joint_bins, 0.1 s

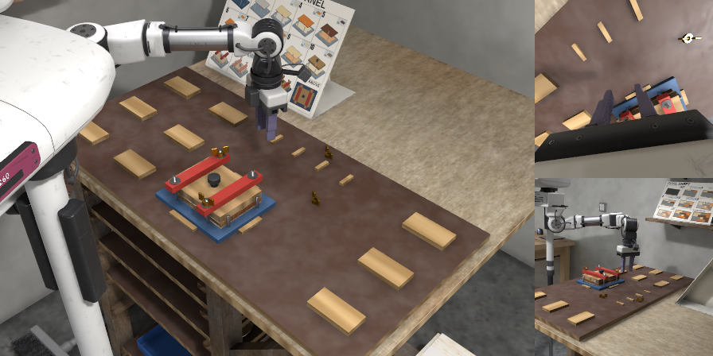R joints -24 97 88 94 -98 -92 -27, 735 -209 1003, -2 1 -100, -67 -74 0, 37. Torso joints 690. Base. Camera -378 -644 1837, 72 28 -63, 36 -93 0

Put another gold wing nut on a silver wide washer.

142 128 131 107 126 129 95 86 126 128 128 128
